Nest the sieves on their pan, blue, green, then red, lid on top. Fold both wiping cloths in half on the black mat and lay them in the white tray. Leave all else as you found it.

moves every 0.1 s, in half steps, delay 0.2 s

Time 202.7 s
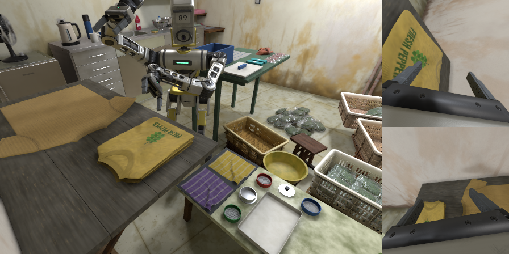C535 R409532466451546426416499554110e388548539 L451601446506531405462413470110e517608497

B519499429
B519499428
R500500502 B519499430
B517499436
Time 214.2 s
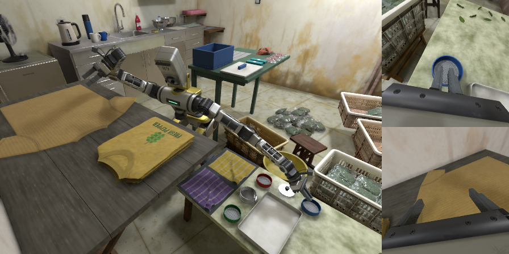C535 R360594495425546453446499584110e371610571 L657737416557566451435500424013e581684497

L494532499504500503500
L494536499
L496530501
L495520507
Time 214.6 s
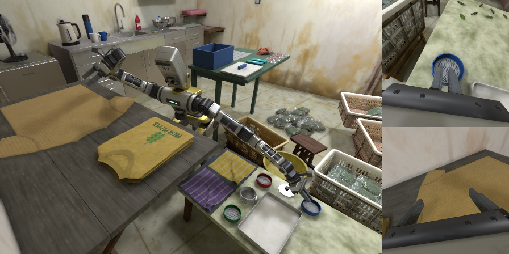C535 R360594495425546453446499584110e371610571 L656741416556567452435500424013e579684495

L491508515
L488504518
L486504520
L486504520
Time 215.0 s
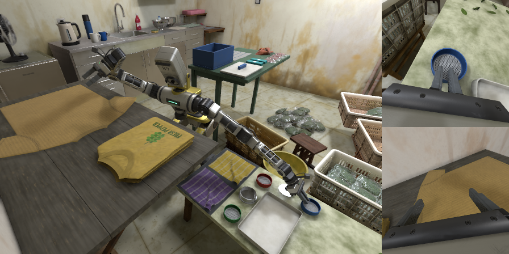C535 R360594495425546453446499584110e371610571 L655745417556567452435500424013e579686496

L489500516
L494490509
L498478502
L503468496
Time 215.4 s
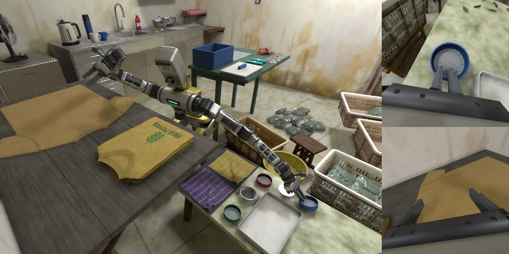C535 R360594495425546453446499584110e371610571 L652745421556567452435500424013e582688505

L505464493
L503476494
hold
hold
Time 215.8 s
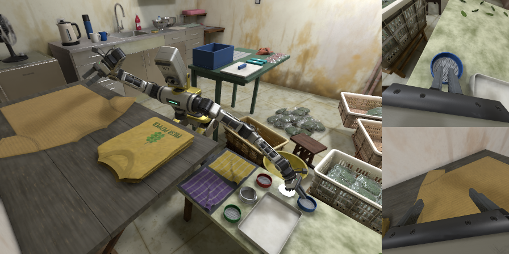C535 R360594495425546453446499584110e371610571 L652739421556568452435500424013e584686507

L500500498
hold
hold
L508492487492506490540
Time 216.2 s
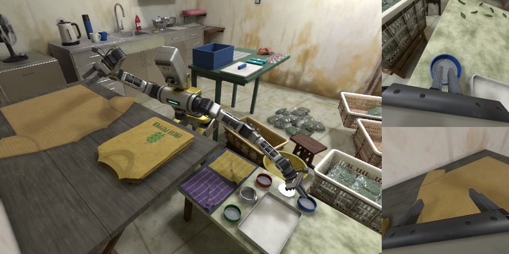C535 R360594495425546453446499584110e371610571 L653738421556568452435500424013e584686507

L517486475481514480540
L517494473480516478540
L513504476483512483540
L507510485490508490540
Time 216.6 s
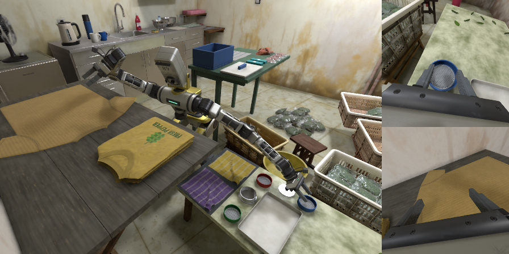C535 R360594495425546453446499584110e371610571 L655736417559558443430500428054e583686506

L503508494495504495517
L502504500498500498500
L500504502
hold
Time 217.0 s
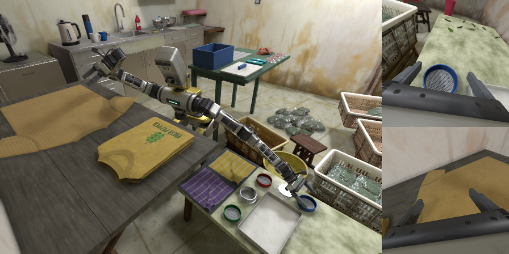C535 R360594495425546453446499584110e371610571 L656738414559550437427500432110e581688503

hold
L499518504
L501536508
L501544506
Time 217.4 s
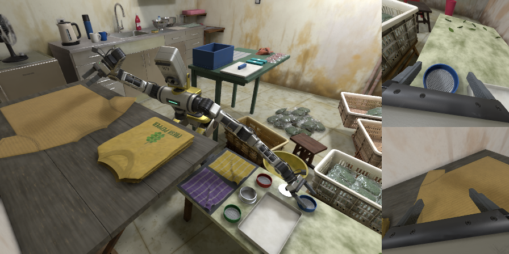C535 R360594495425546453446499584110e371610571 L656739415560549437427500431110e581689503

L500536502
L502518500
hold
hold
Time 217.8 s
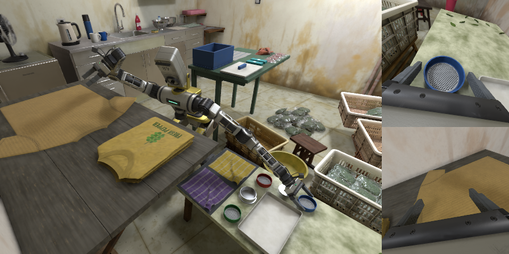C535 R360594495425546453446499584110e371610571 L656746416560549437427500431110e578689498

hold
hold
L500500500500500500476
hold
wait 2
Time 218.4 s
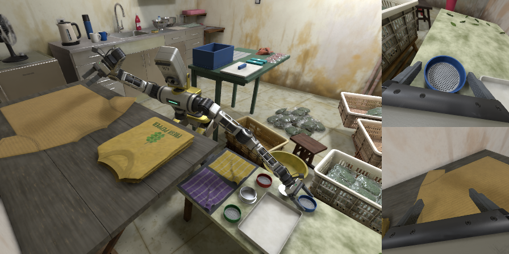C535 R360594495425546453446499584110e371610571 L656747416560549437427500431110e578689497

hold
hold
L496482499500502502500
L488460500e528496556
L466456506500506500500e530504579
